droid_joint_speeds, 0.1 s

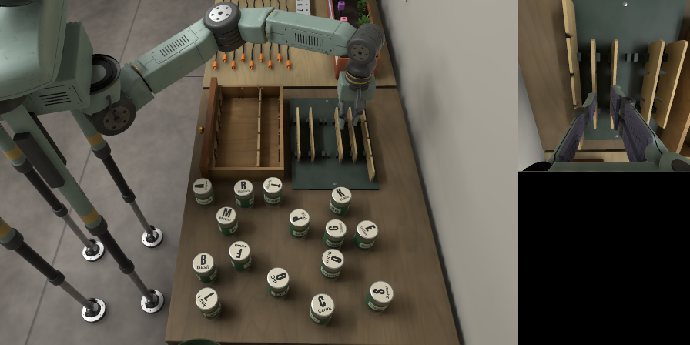R joints -29 102 87 68 79 97 62, 841 -67 89, -2 -1 -100, -98 21 2, 24. Torso joints 563. Base. Camera 481 -780 930, 8 57 -82, 98 -19 -3

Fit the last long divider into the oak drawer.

[0.57, -0.04, 0.12, -1.04, 0.10, 0.04, 0.49, 0.80, 0.000, 0.000, 0.000, 0.00]
